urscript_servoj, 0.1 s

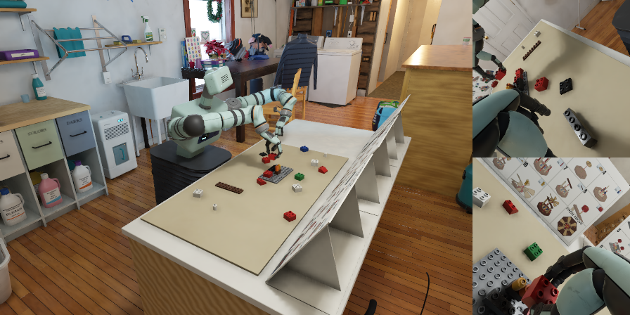R joints 123 62 -82 108 103 -96 109, 605 -107 906, -2 0 -100, 100 -8 -2, 25, tips 13 20 104, 20 57 105, 6 58 105. L joints 92 89 -58 118 142 -72 -15, 488 189 874, 0 0 -100, -13 99 0, 55, tips 13 7 104, 13 -85 105, 5 -37 62. Torso joints 82. Base. Camera 1170 -1211 1459, -52 75 -41, 83 56 -2
servoj([2.1496, 1.0843, -1.4352, 1.8797, 1.7902, -1.6722, 1.9019]) # right
rq_move(174) # right
set_thumb([0.013, 0.020, 0.104]) # right
set_index([0.020, 0.057, 0.105]) # right
set_middle([0.006, 0.058, 0.105]) # right
servoj([1.6088, 1.5603, -1.0084, 2.0621, 2.4801, -1.2551, -0.2586]) # left
rq_move(82) # left
set_thumb([0.013, 0.007, 0.104]) # left
set_index([0.013, -0.085, 0.105]) # left
set_middle([0.005, -0.037, 0.062]) # left
set_torso([0.082])
set_base([0.000, 0.000, 0.0000])

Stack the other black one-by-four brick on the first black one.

servoj([2.1531, 0.9564, -1.4408, 1.8228, 1.7627, -1.6651, 1.9427]) # right
rq_move(221) # right
set_thumb([0.017, 0.051, 0.092]) # right
set_index([0.018, 0.041, 0.099]) # right
set_middle([0.005, 0.043, 0.099]) # right
set_thumb([0.013, 0.006, 0.104]) # left
set_index([0.013, -0.086, 0.105]) # left
set_middle([0.005, -0.036, 0.062]) # left
set_base([0.000, 0.000, 0.0002])
